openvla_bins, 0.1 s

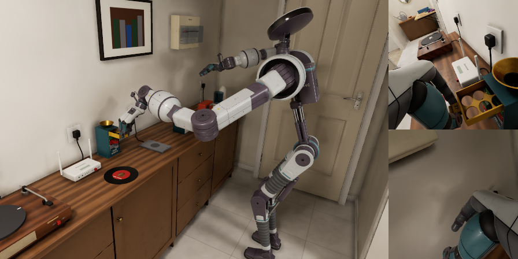R 61 -452 2207, -85 52 13, -10 -38 92, 21, tips 22 29 154, 23 87 155, 9 54 92. L -384 25 1515, -24 86 45, 48 -30 82, 7, tips 22 -38 153, 24 -74 155, 8 -56 79. Base. Camera 771, 5 -93 -38

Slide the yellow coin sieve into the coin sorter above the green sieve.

128 128 128 128 128 128 45 128 128 128 128 128 128 128 128 128 119 126 132 128 128 127 0 128 128 128 128 128 128 128 128 128 128 128 128
